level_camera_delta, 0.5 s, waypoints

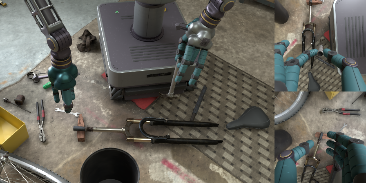R -258 1129 870, -2 99 -11, -33 10 94, 47, tips 0 -39 232, 37 37 235, 0 37 235, -37 37 234. L 271 973 1026, -33 94 -4, -11 1 99, 16, tips 0 24 231, 37 -125 231, 0 -20 234, -37 -124 232. Camera 1402, 5 76 65, 100 -7 0

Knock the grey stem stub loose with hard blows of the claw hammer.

R500502500497511500499t500500500i500500500m500500500r500500500 L500492500501500501485t500482493i500500500m500527488r500500500
